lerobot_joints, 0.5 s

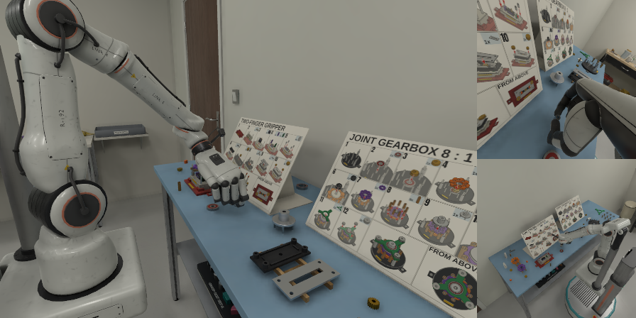R joints -28 -3 132 -65 71 114, 479 60 29, 17 4 -98, 26 -97 0, 1, tips 24 49 155, 26 79 157, 9 63 90, -14 59 81, -31 58 73. Torso joints 417. Base. Camera 163 -618 387, 43 86 -26, 89 -45 -1
{"j1.pos": -28.2, "j2.pos": -2.8, "j3.pos": 132.3, "j4.pos": -65.1, "j5.pos": 70.8, "j6.pos": 114.1, "grip.pos": 0, "thumb_x.pos": 24.3, "thumb_y.pos": 48.9, "thumb_z.pos": 154.6, "index_x.pos": 25.9, "index_y.pos": 78.9, "index_z.pos": 156.6, "middle_x.pos": 9.4, "middle_y.pos": 62.9, "middle_z.pos": 90.5, "ring_x.pos": -13.8, "ring_y.pos": 59.0, "ring_z.pos": 81.2, "little_x.pos": -30.6, "little_y.pos": 58.5, "little_z.pos": 73.3, "t1.pos": 417.5, "forward.pos": 0.0, "left.pos": 0.0, "turn_left.pos": 0.0}

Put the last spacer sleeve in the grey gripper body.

{"j1.pos": -41.4, "j2.pos": -6.5, "j3.pos": 122.6, "j4.pos": -66.0, "j5.pos": 87.0, "j6.pos": 102.7, "grip.pos": 0, "thumb_x.pos": 25.5, "thumb_y.pos": 54.6, "thumb_z.pos": 152.4, "index_x.pos": 26.9, "index_y.pos": 73.4, "index_z.pos": 154.1, "middle_x.pos": 9.4, "middle_y.pos": 63.4, "middle_z.pos": 90.1, "ring_x.pos": -14.5, "ring_y.pos": 60.9, "ring_z.pos": 79.6, "little_x.pos": -30.9, "little_y.pos": 58.8, "little_z.pos": 73.0, "t1.pos": 417.4, "forward.pos": 0.0, "left.pos": -0.2, "turn_left.pos": 0.0}
